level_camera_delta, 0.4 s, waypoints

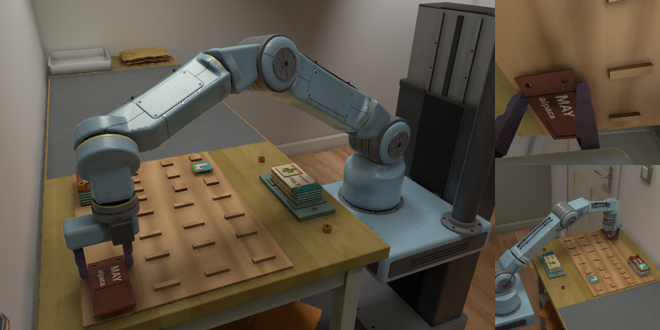R -202 440 535, -1 100 0, 91 1 41, 58. Camera 1247, 0 45 89, 100 1 0

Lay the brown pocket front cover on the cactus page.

R501488501500501500495
